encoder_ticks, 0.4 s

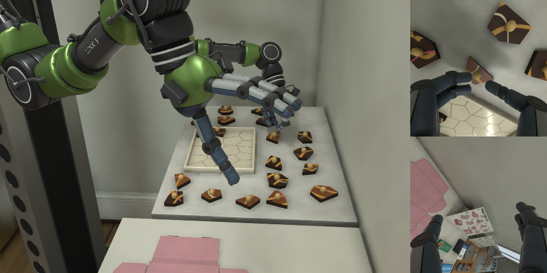R joints 1 34 92 0 -108 -1, 774 -232 418, 85 -1 -53, 53 1 85, 126, tips 0 -75 146, 12 74 147, -12 74 147. L joints 42 10 71 38 -74 96, 460 481 42, -3 2 -100, 83 -55 -3, 20, tips 0 19 129, 12 -18 131, -12 -18 131. Torso joints 796. Base. Camera 1006 -660 687, -52 71 -47, 82 57 -4
2060,2433,3097,2044,820,2037,126,0,-75,146,12,74,147,-12,74,147,2528,2167,2858,2484,1202,3141,20,0,19,129,12,-18,131,-12,-18,131,796,0,0,2048

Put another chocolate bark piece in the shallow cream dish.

2060,2433,3096,2044,821,2037,126,0,-75,146,12,74,147,-12,74,147,2528,2179,2800,2493,1241,3116,12,0,15,130,12,-13,131,-12,-14,131,796,0,0,2048
